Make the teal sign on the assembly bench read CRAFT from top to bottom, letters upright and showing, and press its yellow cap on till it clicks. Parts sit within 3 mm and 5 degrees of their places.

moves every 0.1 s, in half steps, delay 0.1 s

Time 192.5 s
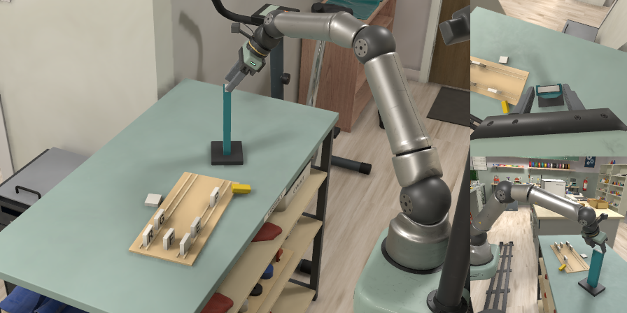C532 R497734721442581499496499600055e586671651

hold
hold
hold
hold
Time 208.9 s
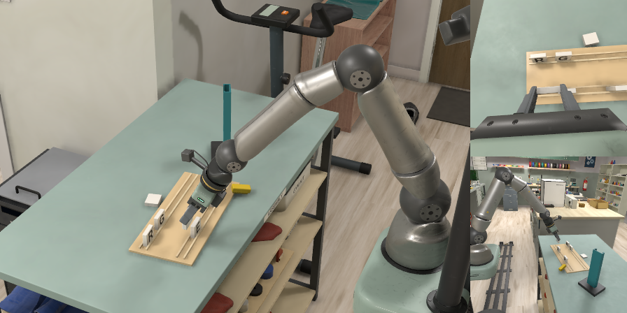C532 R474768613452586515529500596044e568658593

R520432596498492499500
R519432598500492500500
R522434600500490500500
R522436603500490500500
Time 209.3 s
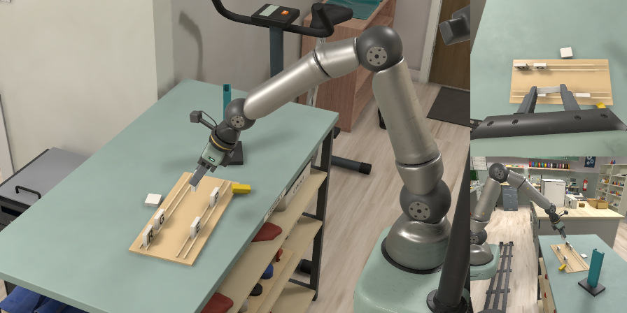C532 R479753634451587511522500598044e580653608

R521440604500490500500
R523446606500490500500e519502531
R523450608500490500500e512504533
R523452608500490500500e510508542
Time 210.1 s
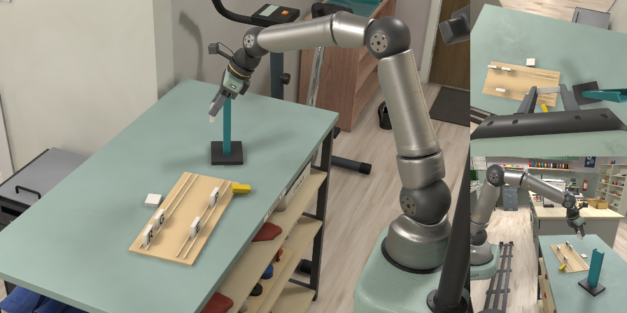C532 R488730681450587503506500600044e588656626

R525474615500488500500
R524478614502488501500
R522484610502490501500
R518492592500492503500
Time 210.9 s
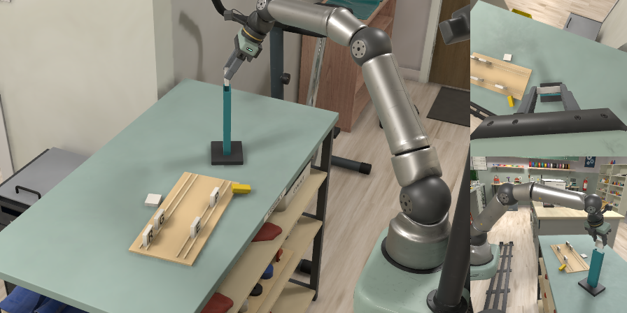C532 R496725720449586497493500600044e585673652

R500510500
hold
hold
R500500500
hold
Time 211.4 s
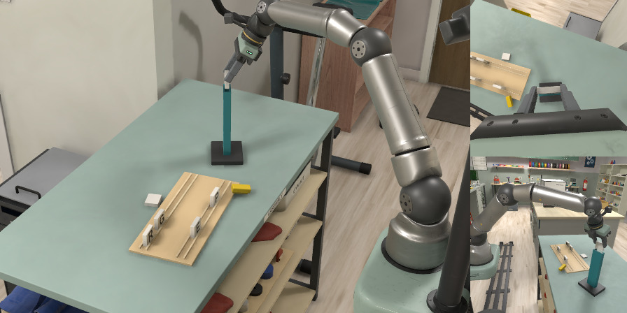C532 R497727720449586497494500600044e585673653

hold
R500504500
R502510501500502497500
R500512503
R499510502
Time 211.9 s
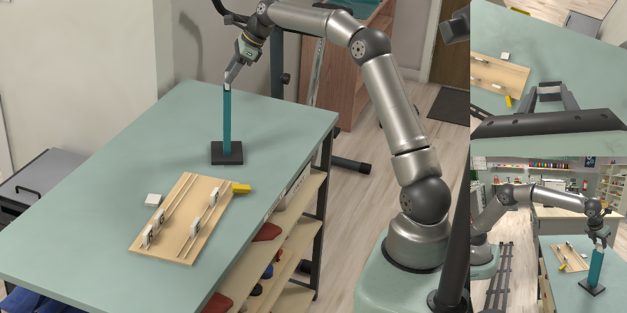C532 R497728720450587497495500600044e584673653

R500510500
R501510498
R500510500
R500512500
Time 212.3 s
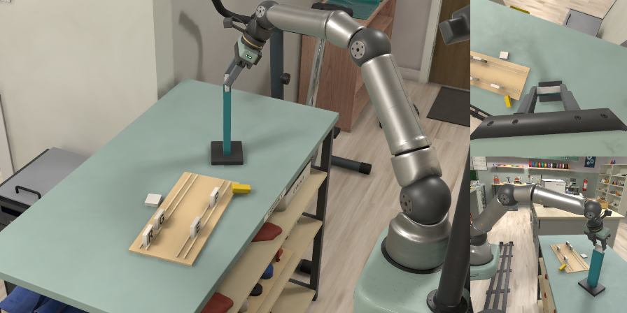C532 R497730720450587497495500600044e584674653

R500512500
R500510500
R500510500
R500510500500500500511
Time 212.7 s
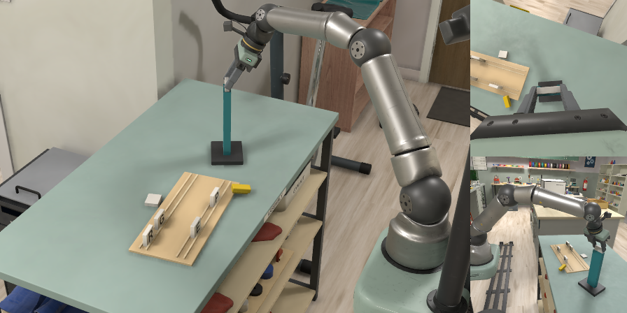C532 R497733720450587497495500600044e584674653

hold
R500502500
hold
hold
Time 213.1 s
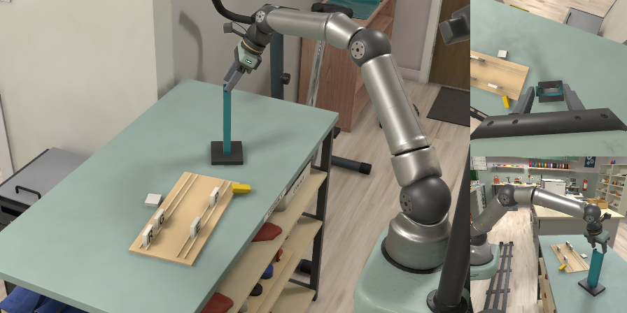C532 R497734720450587497495500600055e584674653

hold
hold
hold
R500492500
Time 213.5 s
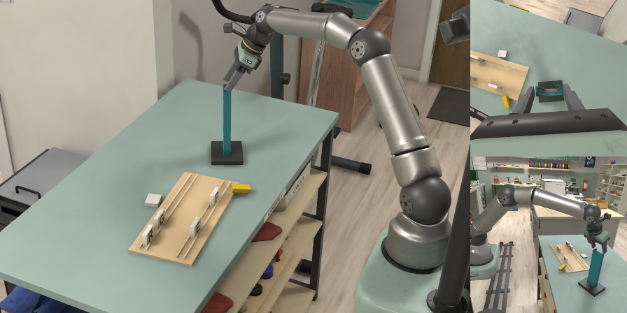C532 R497734720450587497495500600055e584674653

R500482500
R500472497
R496470492500496500500
R485484470503490500500
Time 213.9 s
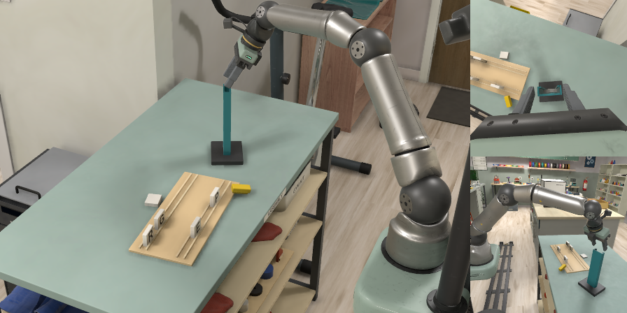C532 R497729720450587497494500600055e584673653

R474502446504484498473
R464514417505474497500
R456522398505468497500
R453526390505466497500
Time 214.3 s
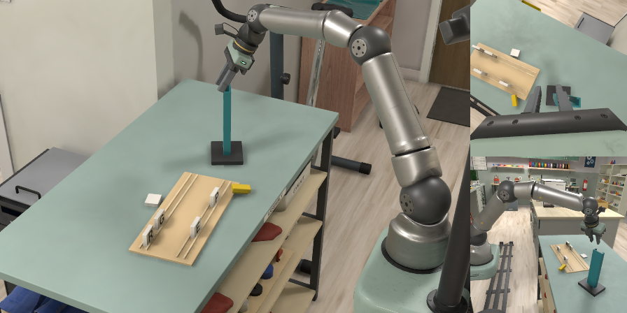C532 R490730706452588492479497598028e583670649

R451530389504464495500
R451534391503464497500
R451538391503464497500
R454540391503464497500
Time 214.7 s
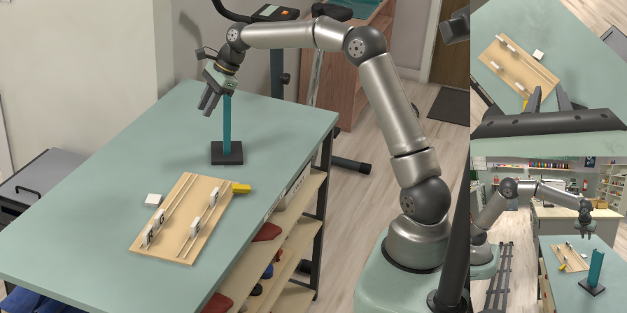C532 R480737681458589483453495588028e579668643

R453542393500466497500
R453544396500466497500
R453548396498466499500
R453552396498466499500
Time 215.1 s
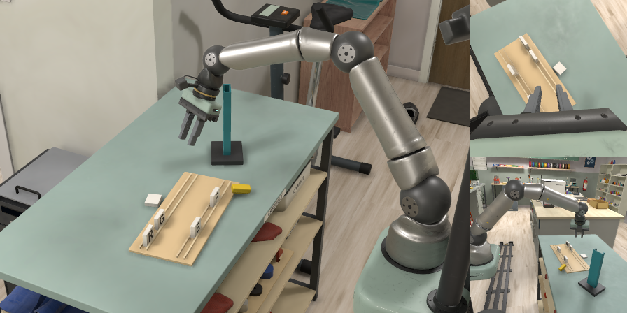C532 R469747658466590473431495572028e572670640

R455554397497466500500
R455554397496466499500
R457556401496466499500
R457560401494466501500
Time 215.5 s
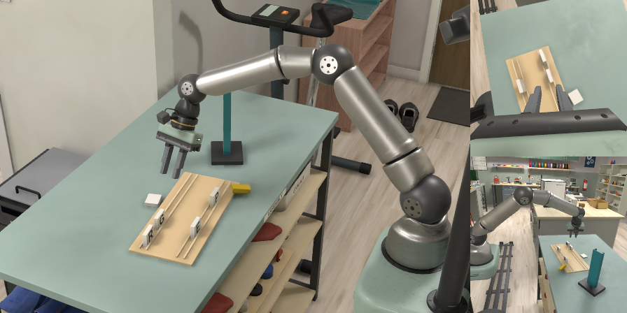C532 R460759635475590463415498552028e560678639

R457560404492468501500
R463556419493474502500
R472546436494478501500
R483534461496486502500
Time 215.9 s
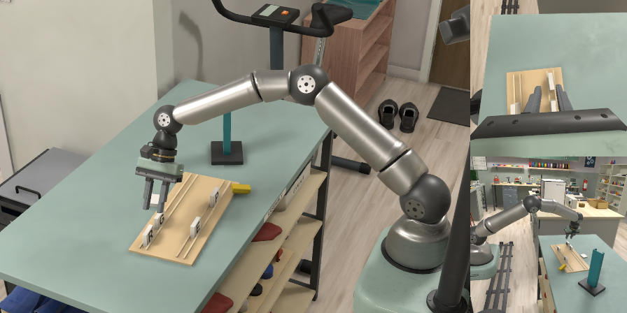C532 R451772615484587454405499531028e547690637

R492526481
R499516494
R500510500500500500500
hold
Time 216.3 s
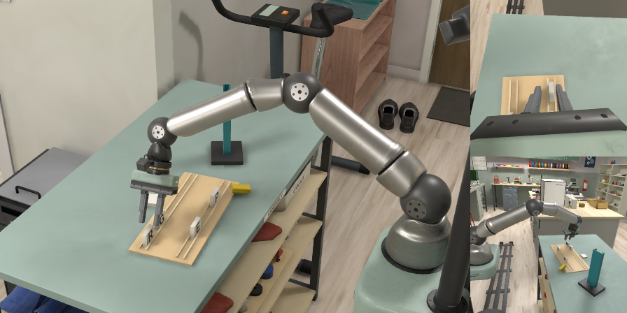C532 R449776611485587452404499527028e543695636

hold
R500500500
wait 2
R499504502
R497510503
R496520502
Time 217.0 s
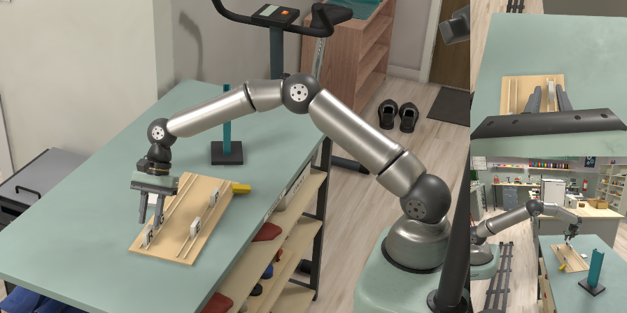C532 R449777611486587452404499527028e543696636

R496526502498500499500
R497528503
R499524502
R500514500
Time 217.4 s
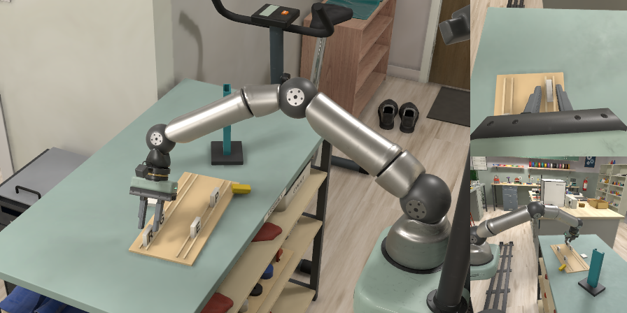C532 R449782612486586452404500527028e541699637

R500508500
R500504500
hold
R498500499500500500479
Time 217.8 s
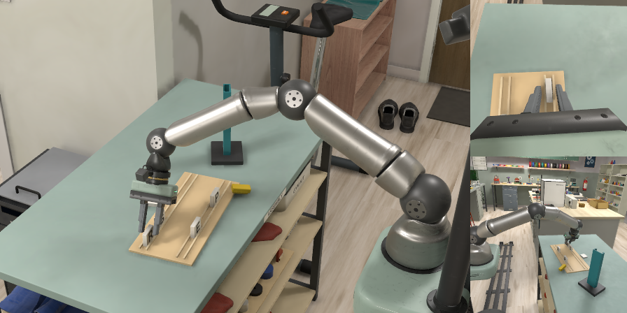C532 R449785612486586452404500527028e541701637

hold
hold
hold
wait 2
R500492500500500500504
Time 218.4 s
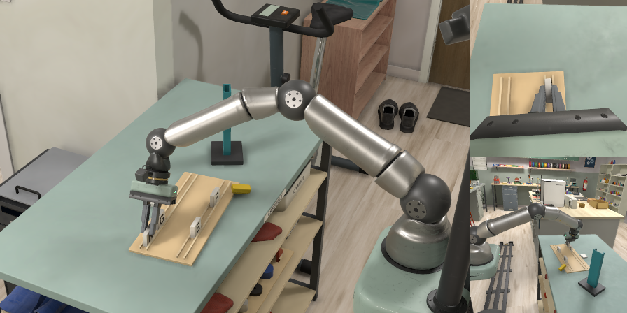C532 R448785612486586452404500527011e540701637

R500482500
R502464501
R502452504503502500500
R506452512506510499500
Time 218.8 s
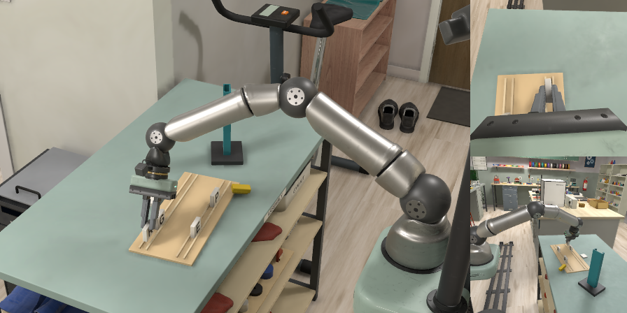C532 R448779612486587452404500527011e541699637

R513458526507520498500
R522454549511536499500
R530448568517550498500
R535444577518560499500
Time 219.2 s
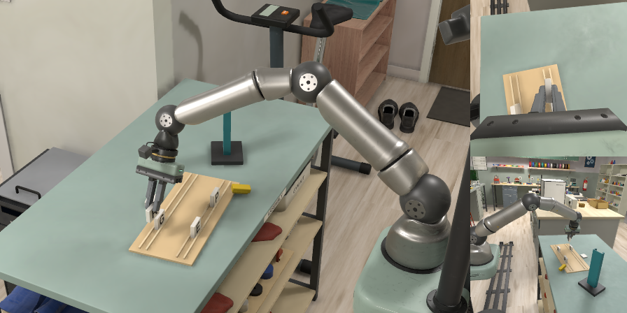C532 R452769620478590462412498547011e548687635

R539444583516564500500
R541442587512564502500
R539444588510566503500
R539446588507566503500
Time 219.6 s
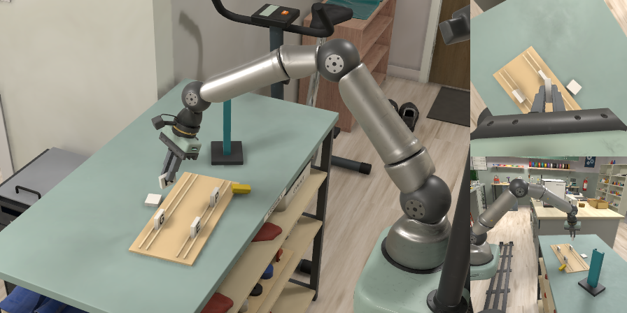C532 R460756639464592487444490582011e562670628

R539448588503566505500
R538450590502566507500
R541454589502566507500
R541454589499566507500
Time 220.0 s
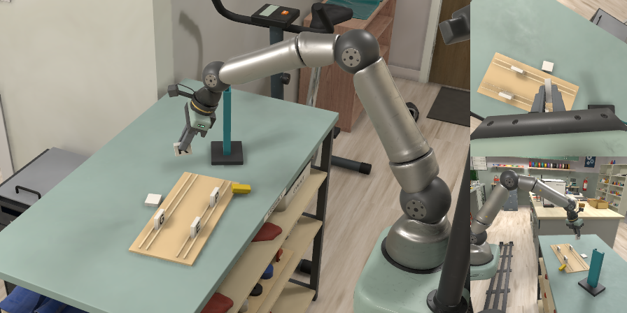C532 R469745658459591509492487599011e570661621

R540456591498566509500
R541460592495566509500
R541462592495566509500
R542464595495568509500
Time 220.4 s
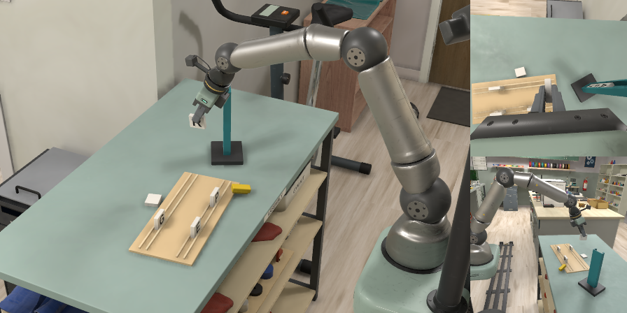C532 R478736679462589527542491590011e574658617

R542466595495568509500
R543468594498568509500
R543470594499568507500
R541474592499568507500
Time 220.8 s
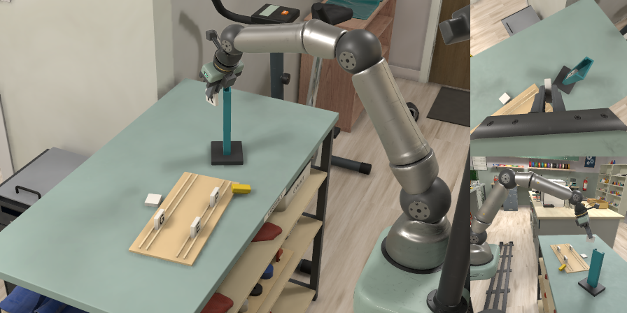C532 R488728700474587541582497557011e571660617

R540478591501566506500
R534484576502556504500
R525492558502542501500
R515504535503526500500
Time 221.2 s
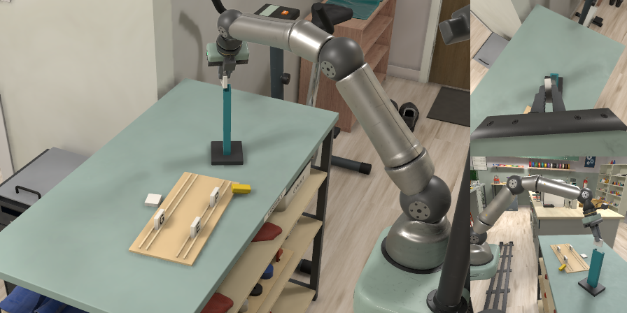C532 R495724716490587548598500519011e563666622

R507516516
R502516504502502501500
R502510501
R500504500500500500500
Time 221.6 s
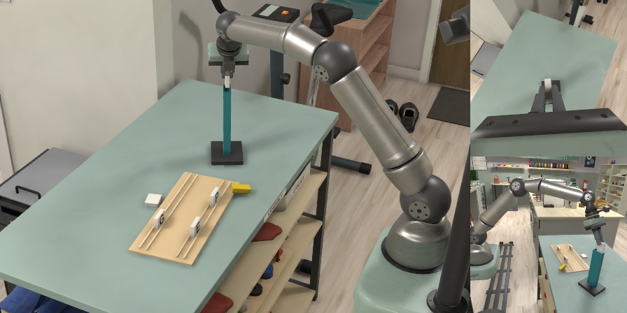C532 R497727721496586550600501507011e560670624

hold
hold
R500504497500502500500
R500508497
R500510497499502502500
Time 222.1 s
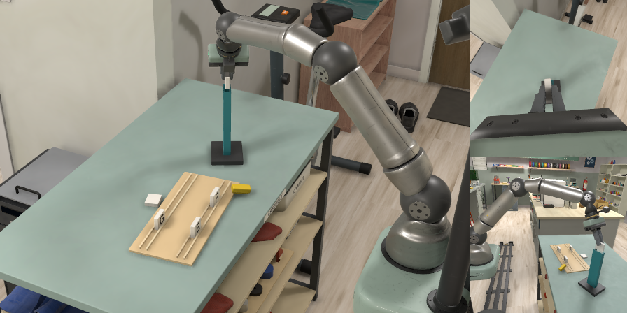C532 R497727721496586550600501506011e559670624

R500510500
R500510500
R500512500
R500512500
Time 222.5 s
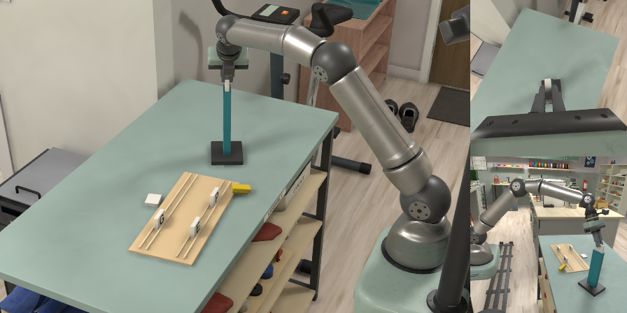C532 R497729721496587550600501506011e559670624

R500510500
R500510500
R500510500
R500510500
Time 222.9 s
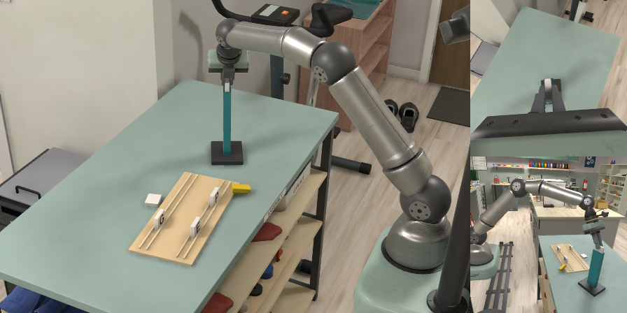C532 R497732721496586550600501506011e559670624

R500510500
R500508500500500500511
hold
hold
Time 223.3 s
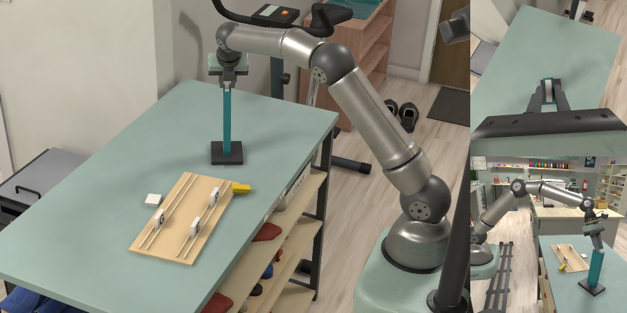C532 R497734721496587550600501506022e558671624

hold
hold
hold
hold
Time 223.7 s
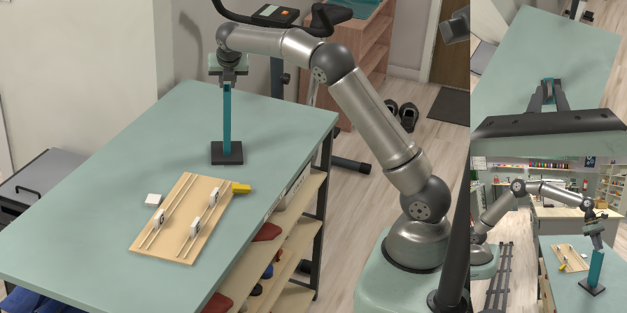C532 R497734721496587550600501506022e558671624

R500492500
R500482500
R500472497
R493472492498496496500
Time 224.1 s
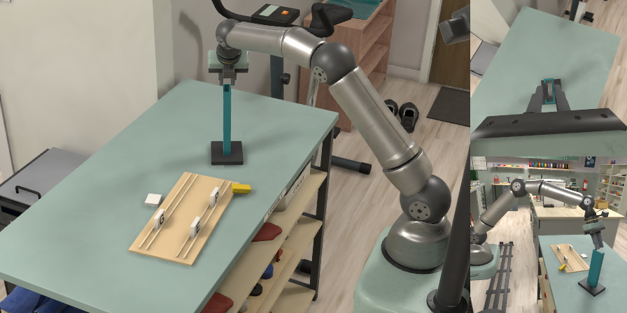C532 R497731721496586550600501506022e559670624

R477484474495486491500
R461500453488474486539
R443514431485462480500
R432526419482454478500
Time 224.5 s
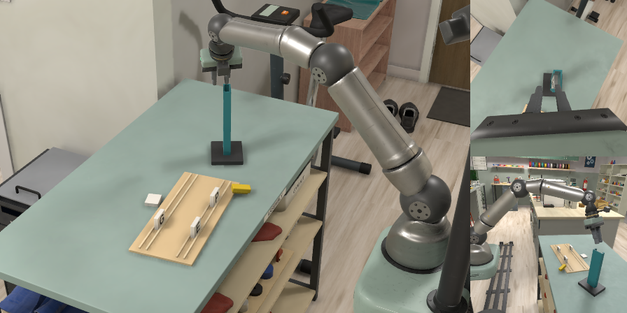C532 R491729713496590544598494520040e558671624

R427540413482450478500
R428550414481448479500
R431558416481450482500
R432566422481452485500
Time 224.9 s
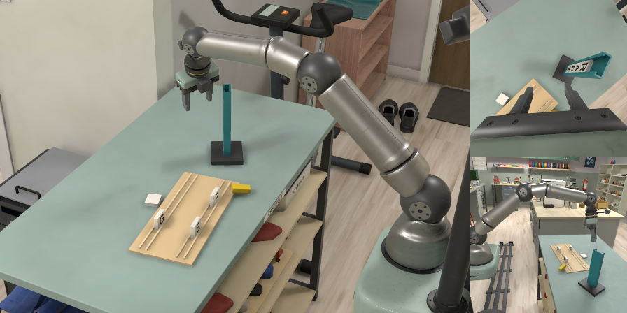C532 R475738694497595530581484557061e551677624

R433572423482452488500
R437578426482454491500
R440584428483456492500
R443588431485458493500
